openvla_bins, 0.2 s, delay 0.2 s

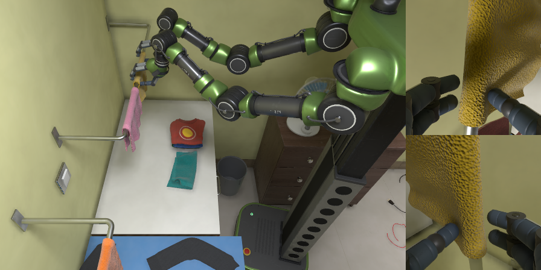R -280 -370 1328, -79 31 53, -61 -53 -59, 30, tips 0 -24 145, 12 23 147, -12 23 147. L -276 -237 1207, -79 32 53, 61 53 59, 29, tips 0 24 146, 12 -22 147, -12 -23 146. Base. Camera 2075, 5 -68 -73

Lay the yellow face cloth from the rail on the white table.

128 128 128 128 128 128 55 128 130 128 128 126 128 128 126 128 128 128 128 128 128 128 55 128 126 128 128 130 128 128 130 128 128 128 128
